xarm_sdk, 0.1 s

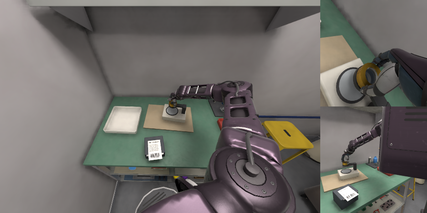R 538 -428 153, 0 0 -100, 95 -32 0, 50, tips 13 8 105, 20 71 105, 5 71 105, -8 34 49, -18 34 44. Base. Head -33 47. Camera 118 -47 715, 57 -37 -73, -54 -84 0
arm.set_servo_cartesian([537.7, -427.8, 153.5, -180.0, -0.2, 71.6])
arm.set_gripper_position(526)
arm.move_thumb(13.2, 8.2, 104.7)
arm.move_index(19.9, 70.7, 105.4)
arm.move_middle(4.7, 70.8, 105.3)
arm.move_ring(-8.0, 33.6, 49.1)
arm.move_little(-17.8, 33.8, 44.2)
base.move(0.0, 0.0, 0.0)
head.move(-32.6, 47.0)

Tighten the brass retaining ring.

arm.set_servo_cartesian([537.6, -428.3, 153.7, -179.9, -0.2, 64.6])
arm.set_gripper_position(371)
arm.move_thumb(16.1, 47.8, 92.6)
arm.move_index(18.2, 50.8, 102.4)
arm.move_middle(4.5, 49.9, 99.3)
arm.move_ring(-8.0, 34.6, 47.3)
arm.move_little(-17.8, 34.8, 43.4)
base.move(0.1, -0.1, 0.0)
